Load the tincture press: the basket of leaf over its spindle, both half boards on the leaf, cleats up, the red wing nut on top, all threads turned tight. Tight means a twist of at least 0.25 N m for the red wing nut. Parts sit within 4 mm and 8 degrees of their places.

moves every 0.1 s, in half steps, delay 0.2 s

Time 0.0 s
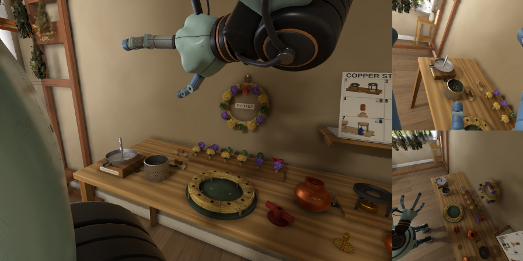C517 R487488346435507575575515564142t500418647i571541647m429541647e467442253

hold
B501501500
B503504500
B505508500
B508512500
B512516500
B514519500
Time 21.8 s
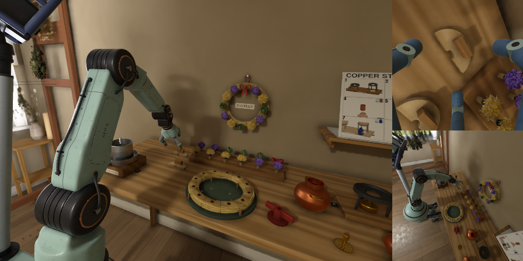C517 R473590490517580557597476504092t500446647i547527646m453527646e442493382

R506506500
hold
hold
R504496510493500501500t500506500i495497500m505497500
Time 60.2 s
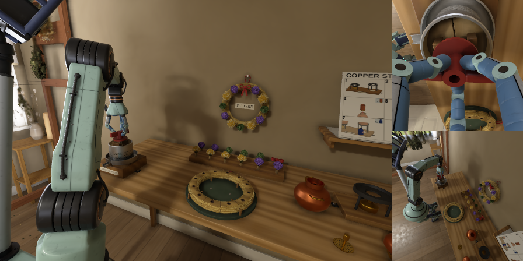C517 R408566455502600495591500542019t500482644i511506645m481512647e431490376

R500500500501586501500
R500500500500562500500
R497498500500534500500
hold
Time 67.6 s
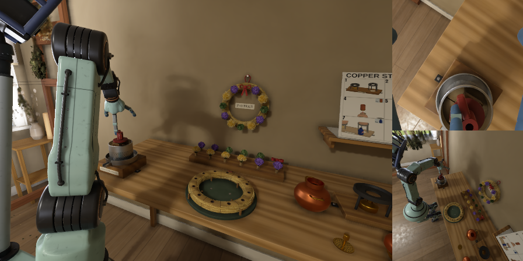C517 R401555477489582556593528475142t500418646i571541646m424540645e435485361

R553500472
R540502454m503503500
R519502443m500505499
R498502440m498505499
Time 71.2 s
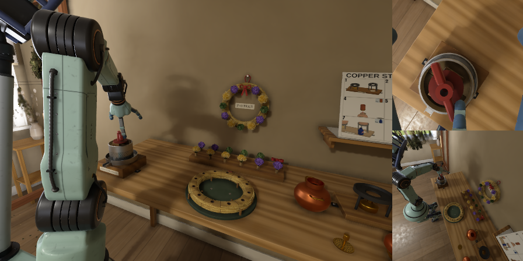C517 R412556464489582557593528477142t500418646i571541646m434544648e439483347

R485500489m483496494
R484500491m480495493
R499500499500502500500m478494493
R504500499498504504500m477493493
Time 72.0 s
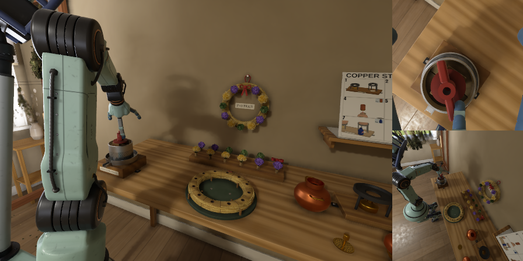C517 R411556463489581557594528479142t500418646i571541646m433543647e439483346

R498500494496506504500
R505494503495510507500m479495491
R514480509495512507500m479495491
R514444504
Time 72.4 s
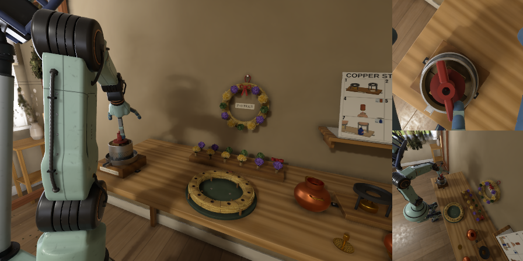C517 R411556463489582557594528478142t500418646i571541646m430542647e439483346

R511412488m488496495
R508398469m492494497
R508404461m510500505
R506428468499502501500m516504507
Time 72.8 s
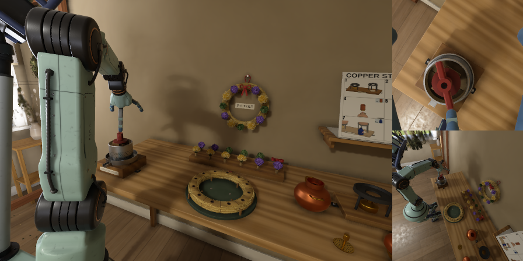C517 R414543463489582556592529474142t500418646i571541646m412537639e439483344

R504454480m515504506
R501478492m509502503
hold
hold
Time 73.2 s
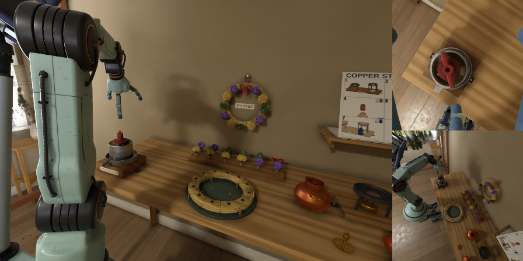C517 R415529457489582556592530473142t500418646i571541646m426541646e441484338

hold
hold
hold
hold
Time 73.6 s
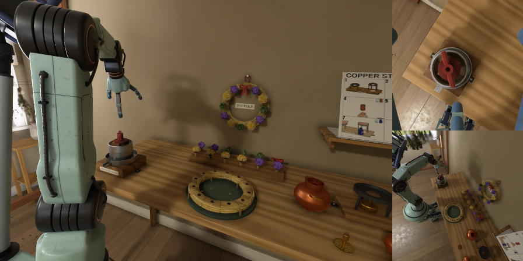C517 R415529456489582556592530473142t500418646i571541646m429541646e441484337

hold
hold
hold
hold
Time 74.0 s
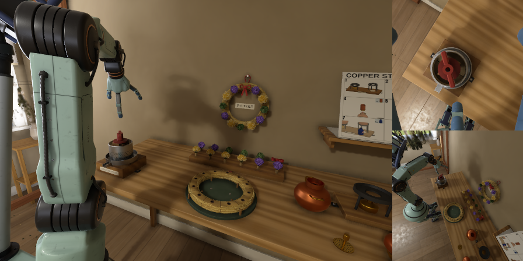C517 R415529456489582556592530473142t500418646i571541646m429541646e441484337

done
